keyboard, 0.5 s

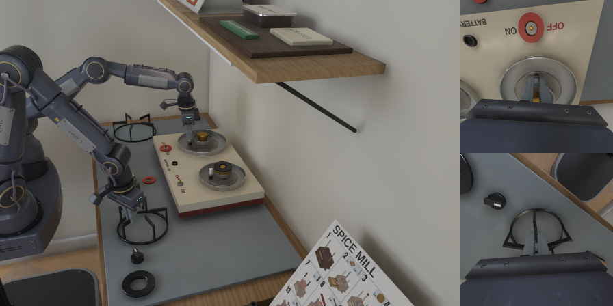R -261 744 888, 8 99 13, -83 0 56, 5. L -132 703 1359, 7 100 1, -16 0 99, 10. Base. Camera 827, 2 50 87, 100 -4 0

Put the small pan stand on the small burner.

R> d8 r67 w8 e1 x5 L> r12 z13
